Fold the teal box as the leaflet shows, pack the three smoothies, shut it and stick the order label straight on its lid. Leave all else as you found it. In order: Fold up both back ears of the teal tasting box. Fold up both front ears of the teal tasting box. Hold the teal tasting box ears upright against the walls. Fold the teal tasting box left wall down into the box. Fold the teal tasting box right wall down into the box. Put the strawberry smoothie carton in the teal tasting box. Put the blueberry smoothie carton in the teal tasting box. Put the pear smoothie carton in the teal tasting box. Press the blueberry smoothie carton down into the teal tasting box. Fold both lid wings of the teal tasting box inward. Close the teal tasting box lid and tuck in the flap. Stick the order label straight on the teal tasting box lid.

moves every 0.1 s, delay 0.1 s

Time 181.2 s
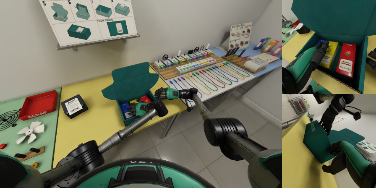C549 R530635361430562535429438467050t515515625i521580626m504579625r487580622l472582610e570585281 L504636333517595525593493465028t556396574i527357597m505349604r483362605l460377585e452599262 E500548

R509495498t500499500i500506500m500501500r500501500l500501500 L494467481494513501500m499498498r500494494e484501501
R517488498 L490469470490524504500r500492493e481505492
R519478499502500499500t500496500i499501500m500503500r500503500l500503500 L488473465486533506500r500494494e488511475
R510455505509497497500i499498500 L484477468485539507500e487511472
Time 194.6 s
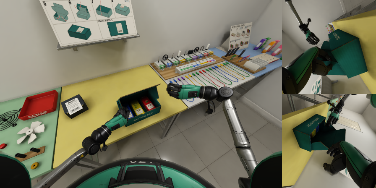C549 R544595348464540584408497462036t515522624i521572625m504573625r487573622l473575609e586599239 L471620325497514599400506497000t516458621i523445624m506445624r490457555l478458551e400588212 E500548

R480446516474533495500t500499500i500501500m500501500r500501500l500501500e493492551 L497502501501508499500
R465457510472535498500t500494500i500505500m500505500r500505500l500505500e482490561 L497502501501508500500
R449467505471537501500t500499500i500501500m500501500r500500499l500501500e467486568 L496501501500509500500
R435479499471537505500t500494500i500506500m500505500r500505500l500506500e450487563 L496501501501509499500
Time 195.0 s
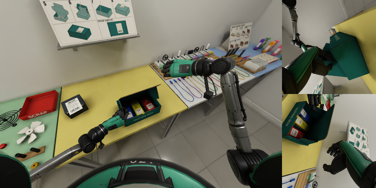C549 R538577352499567575400497501042t515519624i521575626m504575625r487576622l472578609e585595258 L470620325507512599400507506000t516458621i523445624m506444624r490457555l478458551e389581223 E500548

R427488494473536508500t500499500i500501500m500501500r500501500l500502500e445483555 L495501501501509499500
R423496489476534510500t500494500i500505500m500505500r500506500l500505500e458477545 L496501501501509499500
R423502486479531511500t500499500i500500499m501500500r500501500l500501500e473471540 L497501501501509499500
R428508483483528512500t500495500i500505500m500505500r500505500l500504500e481470533 L497501502501509500500
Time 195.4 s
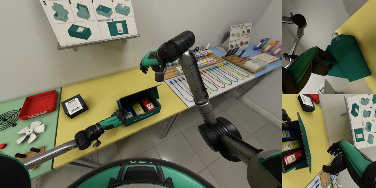C549 R512572349521590539413499549050t515514624i521579626m504579625r487580622l472583609e566587280 L470620324519510598402508518000t516458621i524444624m506443624r490457555l478458551e383574232 E500548

R432514481485524513500t501500500i500501500m500501500r501500500l500501500e482475525 L497501502501510500500
R452518479488517510500t500495500i500506500m500506500r500505500l500504500e493482515 L497501501500508500500
R480521479492509504500t500499500i500499500m500501500r500501500e510489507
R503524480494503499500t500494500i500505500m500505500r500505500l500504499e520497500 Lt505492498i498509497m500508496
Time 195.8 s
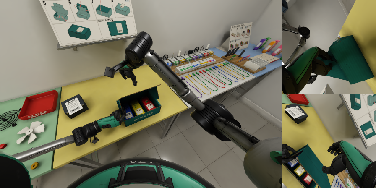C549 R484578339515598511435502576059t515510624i521584625m504584625r488584622l472588610e559577291 L469620324531508595405508530000t516457621i524443625m506442625r490457555l478458551e380569238 E500548

R509526481495500498500t500497500i500500501m500501500r500501500e517505494
R506527485496499498500t500495500i500506500m500505500r500505500l500503499
R503529489496499498500t500494500i500503500m500503500r500502500
R501532494496500497500t501492500i500505499m500505500r500505500l499505498 Li497511496
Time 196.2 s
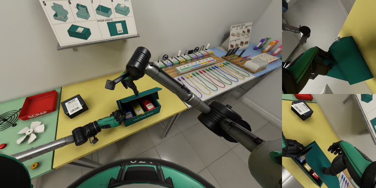C549 R486588333518598506435508576066t514507624i521588626m504588625r488588622l473590609e565577290 L469620324531509595405508530000t516457622i524442625m507442625r490457555l478458551e379569238 E500548

R500533498496500497500t502493500i500502500m500501500r500501500l500502499
R500529502500500500500t502493500i500503500m500503500r500504500l500503499
R500525504505500504500t502497500i500499500m500499500r500500499l500501500
R500518505508500507500t502500501r500499500
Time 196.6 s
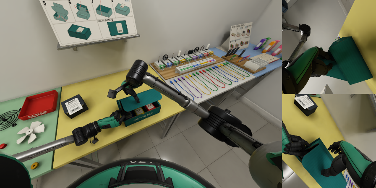C549 R486599332521598503436511576077t514500624i521592625m504591625r487592622l473592608e566580287 L469620324531509595405507530000t516457622i523442625m507442625r490457555l478458551e380569238 E500548

R500513504508500507500t502500501i500499500m500499500r500499500
R501508503507500506500t501502500i500499500r500497500l500498501
R501505501505500504500t501509500i500497500m500499500r500494500l500495501 Lt505494497i499510496m499509495
R500502501503499503500t501511500i500496500m500498500r500495500 Lt502497499i499505498m500504498
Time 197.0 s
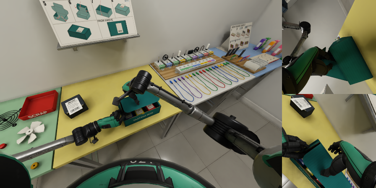C549 R486603334513598512436499577076t515499624i521590625m504590625r488589621l473591609e570584283 L469620324530509595405507530000t516457622i523442625m507442625r490457555l478458551e380569238 E500548

R500502501 Lt500499500i500499500m500499500
Rt501503500i500501500m500499500r500503500l499506498 Lt500501500
Rr500504500l499506498 Lt500501500i500498500m500498500
Lt500502500i499498500m500498500
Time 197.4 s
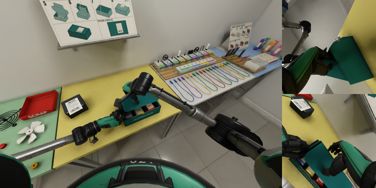C549 R486603334511598514435497576069t514504624i521587625m504588625r488587622l474585610e572584282 L469620325531509595405508530003t516458622i523440626m507441625r490457555l478458551e380569239 E500548

Rt501503501l499505499
L501501499t500502500
Rt502504501 L502502495e500499502
L502503486t500503501i500499500m500499500e498496498
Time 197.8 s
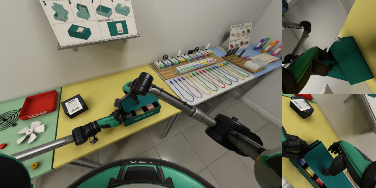C549 R486603334511598514435497576071t514503624i521588625m504588625r488589621l473590609e572585282 L469620324531509595405508530006t516460622i522439625m507439625r490457555l478458551e380569239 E500548

Rt502505500 L500503476t500501500
R500502501501500501500 L486502468499499500500t500506501i501496500m500496500r500501502l500501501
R500505500502500502500t501503500r500499500l500499500 L466498467498498499500t500505501i501499500m500500499r500502506l501503503
R501509499504500503500t500505500i500498500m500499500r500494500l500494501 L458495476492489497500t500509502i501495500m500496500r500501504l500501504
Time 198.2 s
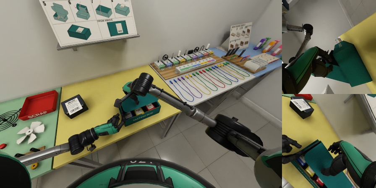C549 R486603334511598514435496576070t515504624i521588625m504588625r488589621l473591609e572585281 L466621314530510595405508530013t516464622i523436625m507436625r490458556l478459551e377565236 E500548

R502514498506500505500t500503500i500499500r500499500l499500500 L465496490483477494500t500508502r501503504l501502504e490472486
R503517498508500507500r500497500l500498500 L473497499476468489500t499508501i500495500m500495500r500501505l501501505e495484485
R503518498510500509500t501509501i500497500m500499500r500497500l500497500 L473499502473464485500t499506500i500497500
R503515499510500508500m500499500 L468499503474464480500t500505500i500497500m500497500r500499503
